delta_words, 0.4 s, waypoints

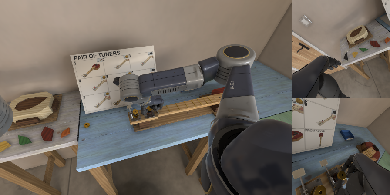R 16 470 413, -1 100 0, 67 0 75, 11, tips 17 29 106, 17 67 108, 6 44 74, -10 40 66, -21 39 59. L -536 303 43, 0 100 0, 53 0 -85, 96, tips 15 12 123, 21 -106 124, 4 -106 125, -13 -107 122, -28 -104 102. Base. Camera 1370, 0 69 73, 100 0 0

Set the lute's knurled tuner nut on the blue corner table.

R right 2 ccw 16 close 11t500504498i501491498m500500497r500500497l500500497 L right 0 B500499500
